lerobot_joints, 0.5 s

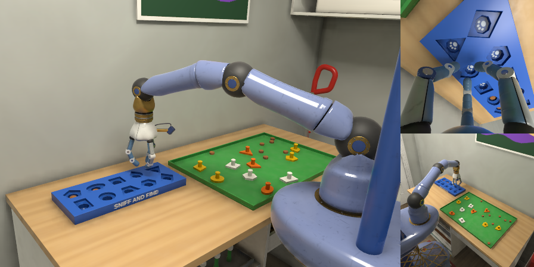R joints -23 65 -6 44 5 70 -97, 661 219 70, 1 -1 -100, -43 90 -1, 32, tips 0 -24 147, 20 12 147, -20 12 147. Torso joints 471. Base. Camera -255 837 553, 68 -65 -32, -68 -73 5
{"j1.pos": -22.6, "j2.pos": 65.1, "j3.pos": -6.3, "j4.pos": 44.2, "j5.pos": 5.4, "j6.pos": 70.4, "j7.pos": -97.2, "grip.pos": 22, "thumb_x.pos": 0.0, "thumb_y.pos": -24.1, "thumb_z.pos": 146.6, "index_x.pos": 20.3, "index_y.pos": 12.0, "index_z.pos": 146.6, "middle_x.pos": -20.2, "middle_y.pos": 12.0, "middle_z.pos": 146.5, "t1.pos": 470.9, "forward.pos": 0.0, "left.pos": 0.0, "turn_left.pos": 0.0}

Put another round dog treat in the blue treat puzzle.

{"j1.pos": -22.6, "j2.pos": 65.1, "j3.pos": -6.3, "j4.pos": 44.2, "j5.pos": 5.4, "j6.pos": 70.4, "j7.pos": -97.1, "grip.pos": 22, "thumb_x.pos": 0.0, "thumb_y.pos": -24.1, "thumb_z.pos": 146.7, "index_x.pos": 20.5, "index_y.pos": 12.3, "index_z.pos": 146.7, "middle_x.pos": -20.5, "middle_y.pos": 12.3, "middle_z.pos": 146.6, "t1.pos": 470.9, "forward.pos": -0.6, "left.pos": -143.4, "turn_left.pos": 0.0}
